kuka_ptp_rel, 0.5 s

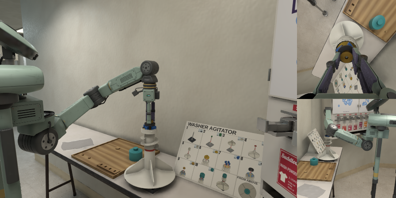R joints -24 110 66 89 69 113 159, 665 -201 1060, 0 0 -100, 80 60 0, 31. Torso joints 598. Base. Camera 7 -867 1305, 69 71 -16, 72 -70 0

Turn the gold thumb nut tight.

PTP_REL {A1 0.08, A2 -0.12, A3 -0.01, A4 0.06, A5 0.08, A6 0.07, A7 0.58}
GRIP(50.4)
